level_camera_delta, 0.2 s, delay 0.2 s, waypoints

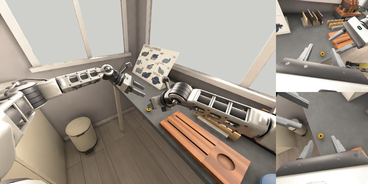R 89 352 400, -25 76 60, 93 0 37, 60. L 24 308 460, 85 53 0, 0 0 -100, 60. Base. Head 24 34. Camera 438, 0 56 83, 100 0 0

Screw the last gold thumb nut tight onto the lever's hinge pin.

R502500500501500500500 L501500500501500501500 B508500516 E498500
